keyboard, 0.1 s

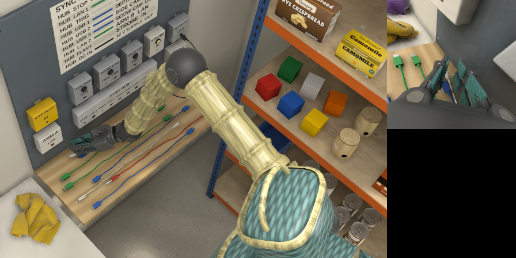R -260 1630 1005, -84 54 -2, -2 0 100, 21. Base. Camera 1696, 9 82 56, 99 -11 0

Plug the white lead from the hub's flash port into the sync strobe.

> a1 f2 w1 q3 j1
